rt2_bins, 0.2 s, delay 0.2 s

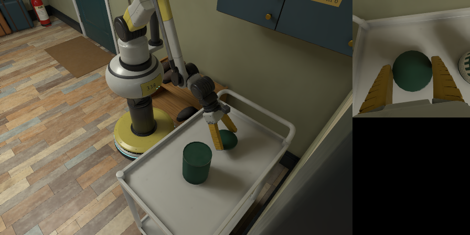R 681 -30 756, 56 7 -83, 13 -99 0, 98. Camera 934 -589 1510, -49 48 -73, 71 71 -1

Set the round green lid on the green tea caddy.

0 127 117 160 129 129 118 53
